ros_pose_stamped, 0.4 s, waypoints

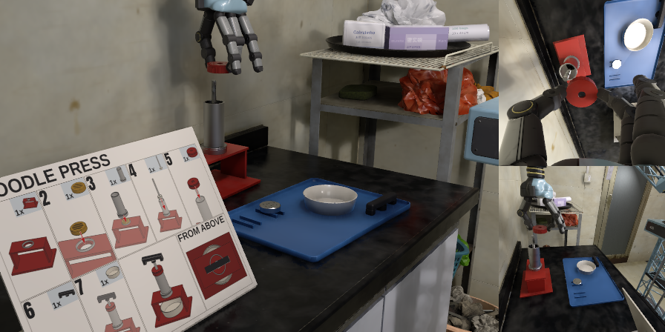R 842 32 325, -2 1 -100, -98 18 2, 52, tips 0 -39 176, 30 98 175, 0 37 178, -30 96 176. Camera -167 1133 537, 61 -73 -30, -77 -64 1
pose: {position: {x: 0.8421, y: 0.0324, z: 0.3252}, orientation: {x: 0.642, y: -0.767, z: -0.011, w: 0.003}}
gripper: {position: 0.0522}
thumb: {thumb_x: 0.0000, thumb_y: -0.0388, thumb_z: 0.1757}
index: {index_x: 0.0303, index_y: 0.0982, index_z: 0.1754}
middle: {middle_x: 0.0000, middle_y: 0.0367, middle_z: 0.1778}
ring: {ring_x: -0.0303, ring_y: 0.0958, ring_z: 0.1758}

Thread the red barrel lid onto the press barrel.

pose: {position: {x: 0.8777, y: 0.0180, z: 0.3032}, orientation: {x: 0.746, y: -0.665, z: -0.009, w: 0.004}}
gripper: {position: 0.0380}
thumb: {thumb_x: 0.0000, thumb_y: -0.0208, thumb_z: 0.1717}
index: {index_x: 0.0303, index_y: 0.0981, index_z: 0.1755}
middle: {middle_x: 0.0000, middle_y: 0.0095, middle_z: 0.1705}
ring: {ring_x: -0.0303, ring_y: 0.0954, ring_z: 0.1760}
